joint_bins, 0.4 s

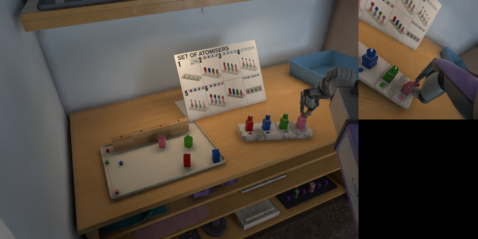R joints 56 97 129 12 -62 -19, 480 -564 896, 0 0 -100, 77 -64 0, 3, tips 16 33 122, 15 65 123, 5 38 90, -9 33 81, -18 33 72. Torso joints 522. Base. Camera 170 331 1466, 63 -52 -57, -66 -75 -5

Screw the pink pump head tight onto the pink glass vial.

128 128 128 128 128 128 6 117 131 128 139 125 128 128 128 128 128 128 128 128 128 128 128 128 128 128
